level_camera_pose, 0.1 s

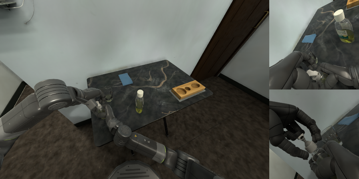R -229 450 268, -98 12 17, 15 -11 98, 0, tips 15 44 121, 21 50 125, 4 48 123, -13 47 121, -26 50 109. L -179 391 259, 0 100 0, -31 0 -95, 36, tips 15 -22 124, 23 -73 125, 6 -73 125, -10 -40 66, -22 -39 59. Base. Head -3 37. Camera 510, 1 72 69, 100 -1 0
R443613317402512517515489598000t500500500i500500500m500500500r500500500l500500500 L455598315500600500469500405036t500500500i500500500m500500500r500500500l500500500 B500500500 E500500

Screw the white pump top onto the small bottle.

Rt504525488i498482492m500496498l501499500 L455598315500600500469500405029t500497500i500504500m500504500
